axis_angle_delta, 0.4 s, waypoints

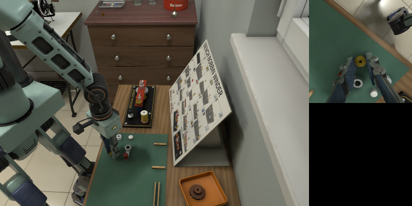R 375 85 838, 0 0 -100, -97 24 0, 24. Base. Camera 766 -279 1512, -37 65 -67, 89 46 -4

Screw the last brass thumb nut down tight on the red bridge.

position: -1.6 7.0 3.4; rotation: 0.00 0.01 1.00 33.3; gripper: 0.0
base: -0.1 0.0 0.0
